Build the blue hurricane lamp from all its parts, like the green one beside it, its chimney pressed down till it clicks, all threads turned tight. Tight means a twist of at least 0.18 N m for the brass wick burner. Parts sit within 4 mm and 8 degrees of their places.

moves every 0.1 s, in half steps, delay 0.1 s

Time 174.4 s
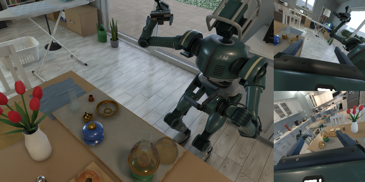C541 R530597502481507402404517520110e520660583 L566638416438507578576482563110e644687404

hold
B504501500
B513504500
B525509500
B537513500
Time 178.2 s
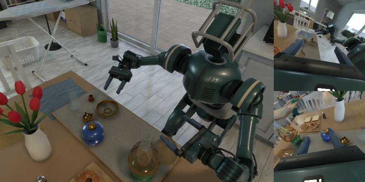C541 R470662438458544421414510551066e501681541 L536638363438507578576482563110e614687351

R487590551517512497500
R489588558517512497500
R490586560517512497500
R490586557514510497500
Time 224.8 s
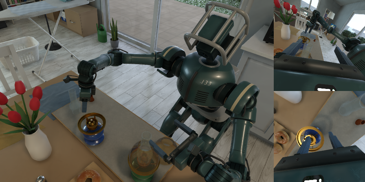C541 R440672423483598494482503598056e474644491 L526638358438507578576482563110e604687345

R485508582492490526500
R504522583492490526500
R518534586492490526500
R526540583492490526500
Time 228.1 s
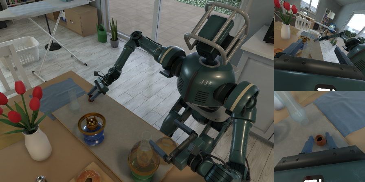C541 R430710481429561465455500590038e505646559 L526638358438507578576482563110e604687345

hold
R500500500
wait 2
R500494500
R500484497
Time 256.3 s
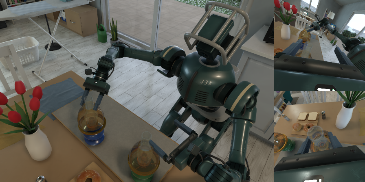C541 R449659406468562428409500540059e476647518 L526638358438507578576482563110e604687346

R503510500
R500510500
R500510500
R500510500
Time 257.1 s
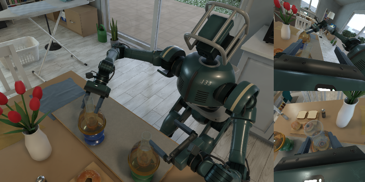C541 R449664406468562428409500540059e476648518 L526638358438507578576482563110e604687346

R500504500501500499500
hold
hold
R500502500501500501515
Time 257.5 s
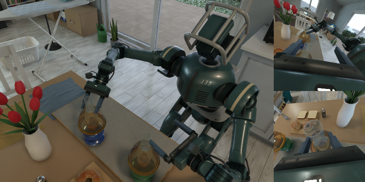C541 R449664406469562428409501540059e476648518 L526638358438507578576482563110e604687346

hold
hold
hold
R501500501
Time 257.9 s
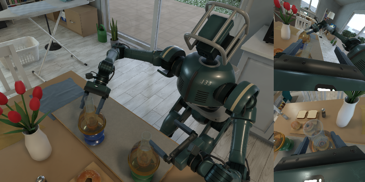C541 R449665406468563429409500540074e476648518 L526638358438507578576482563110e604687346

R503498508
R508496518
R515494531
R520492543
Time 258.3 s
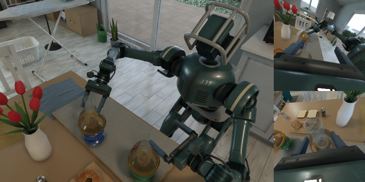C541 R451664409468562429409500540074e477648520 L526638358438507578576482563110e604687346

R523488555
R526484560500500500526
R527476561
R527470561
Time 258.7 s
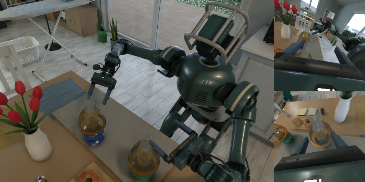C541 R456661421468562429409499541081e481648531 L526638358438507578576482563110e604687346

R527464564
R527460561
R524464553
R518470542
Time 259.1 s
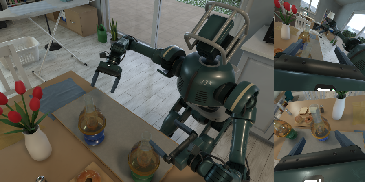C541 R462653435468562428409499541100e489646543 L526638358438507578576482563110e604687346

R511480529500500497500
R506488517
hold
R501498501
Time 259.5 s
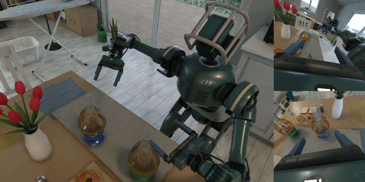C541 R464649441469562428408500540100e493646548 L526638358438507578576482563110e604687346

R500500500
hold
hold
hold
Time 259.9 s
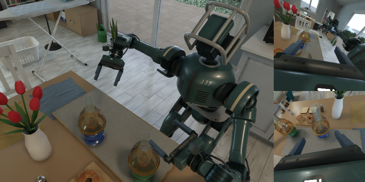C541 R464649441469562428408500540100e493646548 L526638358438507578576482563110e604687346

hold
hold
hold
hold
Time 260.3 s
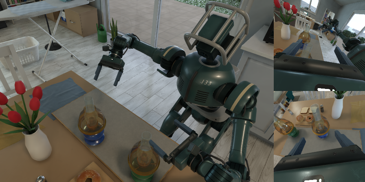C541 R464649441469562428408500540100e493646548 L526638358438507578576482563110e604687346

done
